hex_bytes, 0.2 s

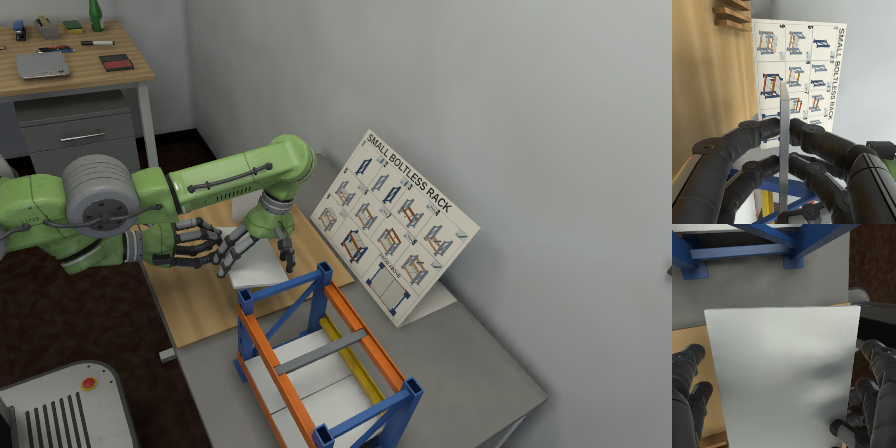R -73 709 665, -22 97 -11, -87 -25 -42, 126, tips 18 -74 147, 18 74 147, -18 74 147, -18 -74 146. L -158 702 710, 87 23 43, 21 -97 9, 1, tips 18 9 146, 18 -9 146, -18 -9 146, -18 9 146. Base. Camera 872, 9 65 75, 99 -13 0

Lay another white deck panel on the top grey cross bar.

80080080080080080000180081B7FF8007DD8048007D080880081F802800800800800800800FFF800800800800800800800800800800800800800800800
